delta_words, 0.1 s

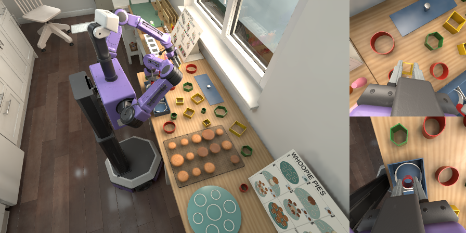R -163 989 1072, -6 98 17, 95 0 31, 29. L 29 965 1227, 45 87 -20, -40 -1 -92, 29. Base. Camera 1928, 0 80 60, 100 0 0

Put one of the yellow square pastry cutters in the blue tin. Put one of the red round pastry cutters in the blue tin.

R down 24 near 1 close 13 L right 0 close 12 B500500500
